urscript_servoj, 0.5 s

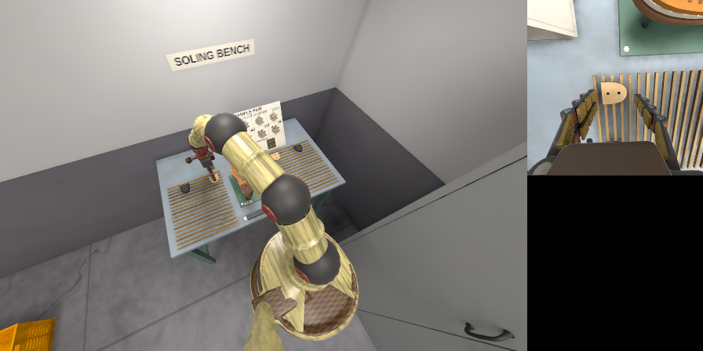R joints -18 40 29 67 0 44 108, 684 207 69, -2 -1 -100, -100 1 2, 74. Torso joints 287. Base. Camera 44 167 956, 48 -22 -85, -41 -91 1
servoj([-0.3082, 0.7016, 0.5041, 1.1753, -0.0072, 0.7722, 1.8933])
rq_move(113)
set_torso([0.287])
set_base([0.000, 0.000, 0.0000])

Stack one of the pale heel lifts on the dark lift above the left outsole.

servoj([-0.3093, 0.7469, 0.5202, 1.1559, -0.0046, 0.7187, 1.8921])
set_base([0.000, 0.000, -0.0003])
